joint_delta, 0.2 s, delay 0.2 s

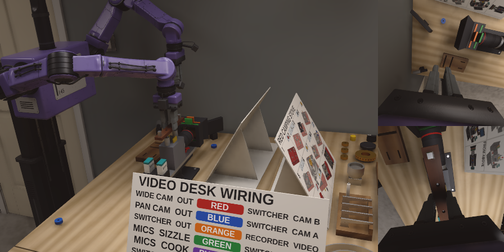R joints 108 10 62 65 89 92 -69, 592 -45 229, 0 0 -100, 100 0 0, 27. L joints 156 24 17 102 127 74 3, 500 250 322, 0 0 -100, 1 -100 0, 15. Torso joints 810. Base. Camera 1199 -1226 755, -38 85 -37, 92 38 -8

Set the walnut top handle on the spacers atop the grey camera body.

R488500498502496487509490 B500500500
